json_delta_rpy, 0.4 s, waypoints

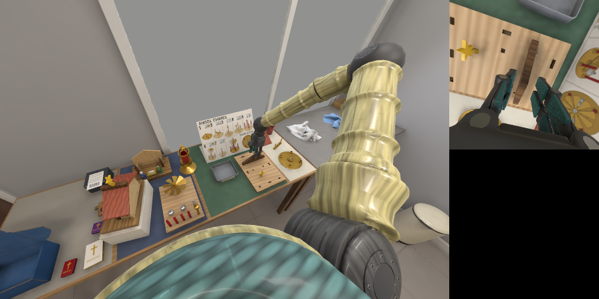R 614 -566 88, 0 0 -100, 100 -9 0, 40. Base. Camera 120 -42 825, 60 -35 -72, -50 -86 0

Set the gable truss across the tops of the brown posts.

{"arm": {"position": {"x": 1.0, "y": 0.2, "z": -40.0}, "rotation": {"roll": 0.5, "pitch": -0.2, "yaw": 0.0}}}
